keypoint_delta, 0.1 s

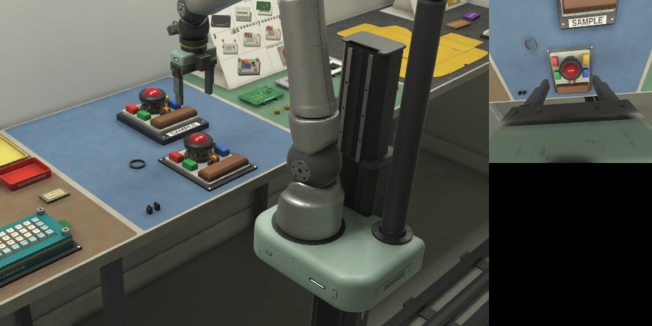R -105 700 1543, 0 100 0, 71 0 70, 86. Base. Camera 883, 2 50 87, 100 -3 0

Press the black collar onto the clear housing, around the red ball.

done
